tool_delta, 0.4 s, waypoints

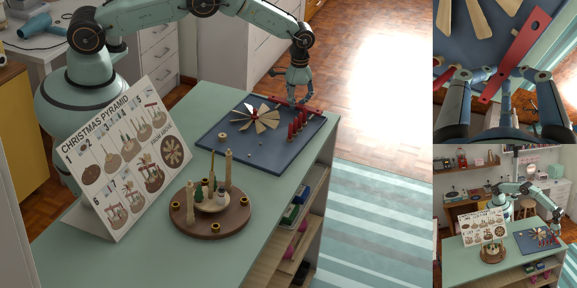R 275 1065 1710, 0 100 0, 52 0 85, 24, tips 0 -24 147, 14 11 144, -14 11 144. Base. Camera 1114, 0 59 81, 100 0 0

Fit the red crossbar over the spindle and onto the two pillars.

R496453420500500510485t500507497i500497500m500497499 B500500500
